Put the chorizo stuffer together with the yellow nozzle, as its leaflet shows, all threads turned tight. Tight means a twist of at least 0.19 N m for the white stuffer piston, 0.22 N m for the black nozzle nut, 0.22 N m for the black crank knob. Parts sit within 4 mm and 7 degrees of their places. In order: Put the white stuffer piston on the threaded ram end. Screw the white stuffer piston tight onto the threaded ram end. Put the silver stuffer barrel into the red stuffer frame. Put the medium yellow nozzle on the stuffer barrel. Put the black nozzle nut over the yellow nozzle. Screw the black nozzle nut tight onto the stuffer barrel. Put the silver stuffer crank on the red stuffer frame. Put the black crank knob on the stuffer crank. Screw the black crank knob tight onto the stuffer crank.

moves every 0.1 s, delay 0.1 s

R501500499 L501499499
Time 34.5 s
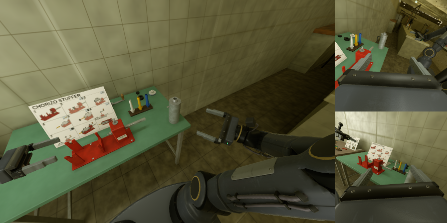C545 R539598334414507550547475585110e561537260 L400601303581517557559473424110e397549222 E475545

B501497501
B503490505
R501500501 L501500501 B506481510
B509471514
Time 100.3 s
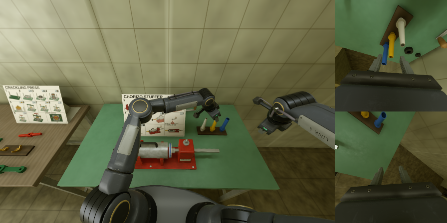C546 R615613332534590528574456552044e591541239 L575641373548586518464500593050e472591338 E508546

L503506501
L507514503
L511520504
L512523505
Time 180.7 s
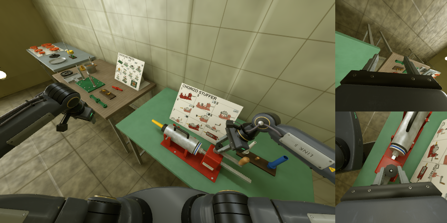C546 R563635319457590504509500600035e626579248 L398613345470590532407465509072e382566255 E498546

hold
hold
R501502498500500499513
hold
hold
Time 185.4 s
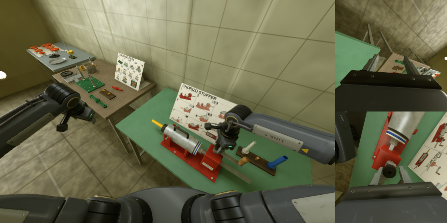C546 R563638320501600500509500600044e608555260 L398613345469590532407465509072e382566256 E498546

R504499487
R526500489
R531500496
R518500504
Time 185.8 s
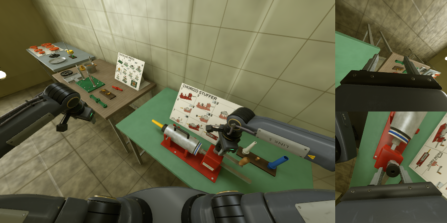C546 R566637317500600502509498600045e610556256 L398613345470590532407465509072e382566255 E498546

R497500510
R475500509
R471499500
R483499492
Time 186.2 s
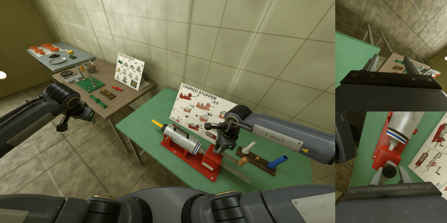C546 R563638320501600500509500600044e609556261 L398613345469590532407465509072e382567256 E498546

R503499487
R526499489e512510477
R531500496e512511482
R519500504e504504498
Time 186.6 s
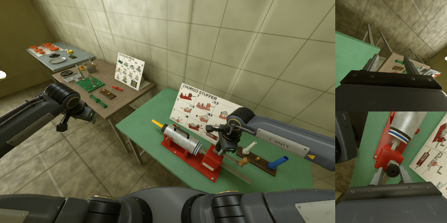C546 R566638317500600501509499600045e610556256 L398613345470590532407465509072e382567255 E498546

R497500509
R474499509
R471499500
R483499492
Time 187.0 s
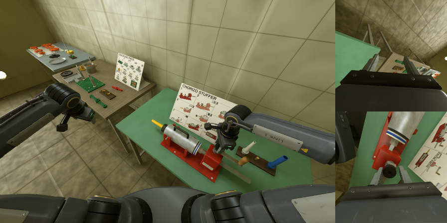C546 R562638320501600500509500600044e608555260 L398613345469590532407465509072e382567255 E498546

R504499487
R526499490
R531500496
R519500504
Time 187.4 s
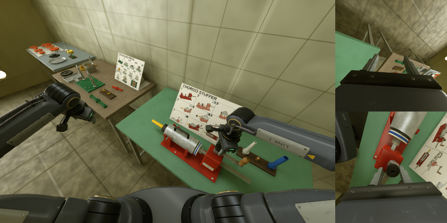C546 R566637317500600501509499600045e610556256 L398614345470590532407465509072e382567255 E498546

R506500509
Re495496506
hold
hold
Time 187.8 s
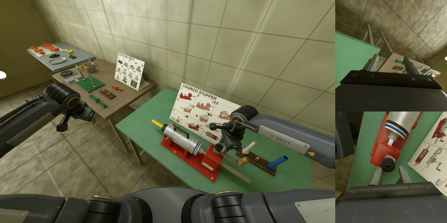C546 R569638320500600501509499600044e611557257 L398613345470590532407465509072e382566255 E498546

hold
R483499501
R469499501
R474499496
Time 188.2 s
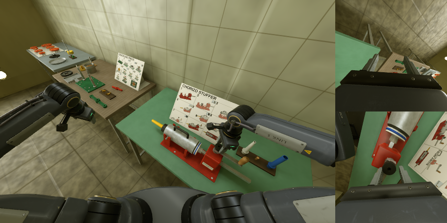C546 R564637320500600500509500600044e609556259 L398613345469590532407465509072e382566256 E498546

R491500489
R516500488
R531499493
R525499500
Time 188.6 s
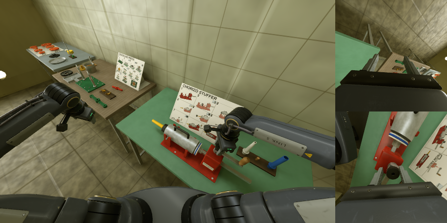C546 R565637317500600501509499600045e609555258 L398613345470590532407465509072e383566255 E498546

R509500508
R485500510
R470500505e484486522
R475499496e487489509
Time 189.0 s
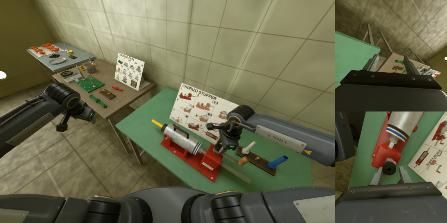C546 R564638320500600500509500600044e610557259 L398613345469590532407465509072e382566256 E498546

R492499489e497497493
R516499487e509508481
R531499493e516514478
R527500500e510509490
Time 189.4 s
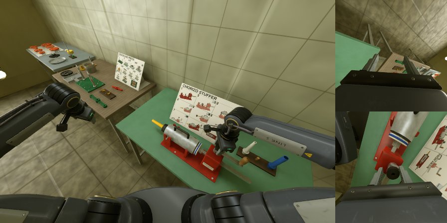C546 R565637317500600501509499600045e608555257 L398613345470590532407465509072e383566255 E498546

R509500507
R485499510
R470499505
R475499496
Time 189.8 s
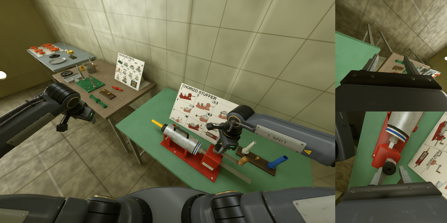C546 R564638320500600500509500600045e609556259 L398613345469590532407465509072e382566256 E498546

R492499489
R516500487
R531500493
R526500500
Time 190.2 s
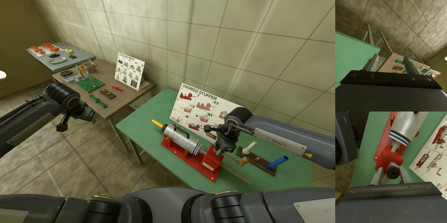C546 R564637317500600502509498600045e609555257 L398613345470590532407465509072e383566255 E498546

R510500507
R485499510
R470499505e483486522
R476499496e487489509
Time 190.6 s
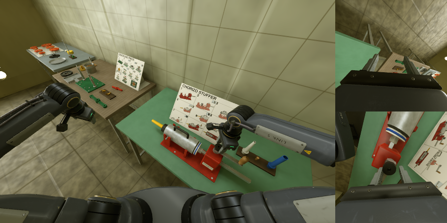C546 R564638320500600500509500600045e610557259 L398613345469590532407465509072e382566256 E498546

R492499489e497497493
R516500487e510508481
R531500493e516514478
R526500500
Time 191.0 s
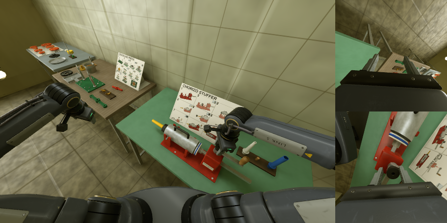C546 R565637317500600502509498600045e608555257 L398613345470590532407465509072e383567255 E498546

R509500508
R485499510
R470499505
R475499496
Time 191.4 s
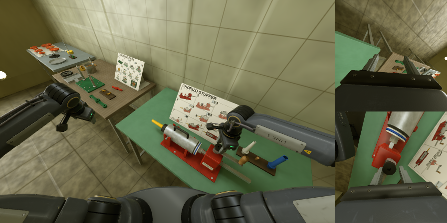C546 R564638320500600500509500600044e609556259 L398613345469590532407465509072e382566256 E498546

R491499489
R516500487
R531500493
R527500500
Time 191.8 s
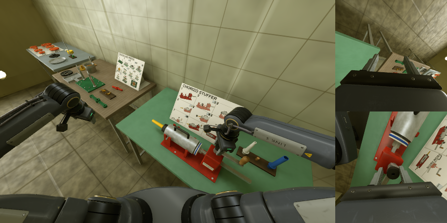C546 R564637317500600501509499600045e609555258 L398614345470590532407465509072e383566255 E498546

R511500508e498499505
R487500510e489491517
R470500505e486488522
R474499496e490491510
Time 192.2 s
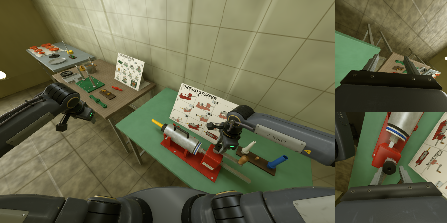C546 R565638320501600500509500600044e609556259 L398613345469590532407465509072e382567256 E498546

R491499489
R516500487
R529500492
R521500497
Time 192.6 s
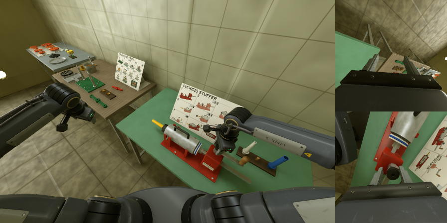C546 R564637318500600502509498600046e609555258 L398614345470590532407465509072e383567255 E498546

R499500502
R492500503
R495499502
hold
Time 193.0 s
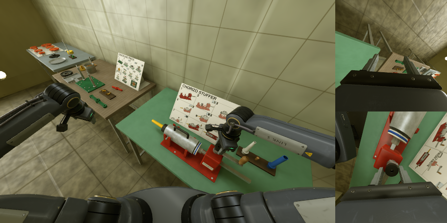C546 R565638319500600501509499600044e609556258 L398613345469590532407465509072e382566255 E498546

hold
R501500499500500500460
R500500499500500500460
R500499499500500500460
hold
R500500499500500500460
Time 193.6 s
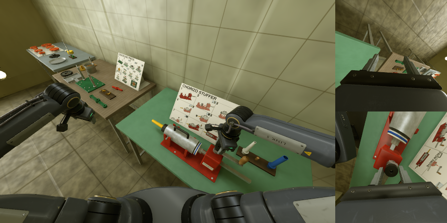C546 R564638319500600501510499600040e609555258 L398613345470590532407465509072e382567255 E498546

R500500498
R500500498500504500500
R500500498500522500500e485487494
R500500498500542500500
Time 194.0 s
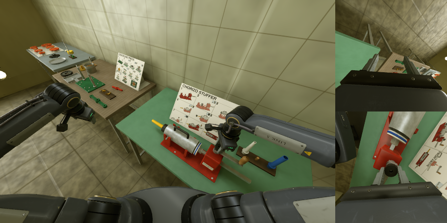C546 R564637319501600501511499599035e608555258 L398613345470590532407465509072e382567255 E498546

R501500498500553500500e466474491
R501500498500556500500e471479494
R501500498500557501500e484489497
R500500499501556500500e494496499
